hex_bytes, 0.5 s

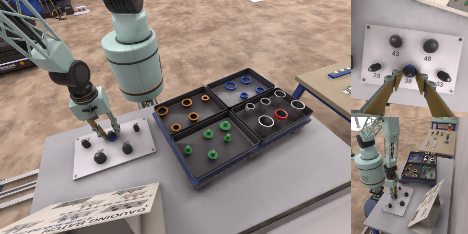R -355 623 441, 0 100 0, -95 0 -33, 47. Base. Camera 666, -6 77 64, 100 7 0

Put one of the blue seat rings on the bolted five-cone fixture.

8008008008008027E2A79800800800
